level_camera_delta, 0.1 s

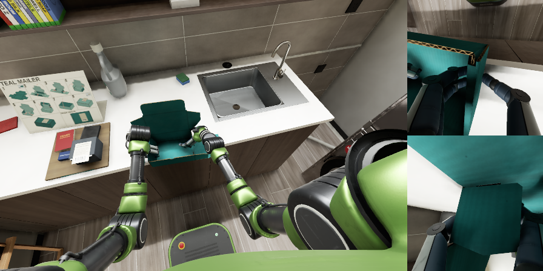R -105 799 527, -75 59 28, -21 19 -96, 54, tips 0 -16 147, 12 54 147, -12 56 146. L -271 807 408, 25 95 16, -94 28 -18, 19, tips 0 19 143, 12 -17 145, -12 -17 145. Base. Camera 1743, 0 83 55, 100 0 0

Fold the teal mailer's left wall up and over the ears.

R501514498503499496485t500505498i500498501m500500500 L495502502499500500485t500483494i500514494m500514495 B500500500
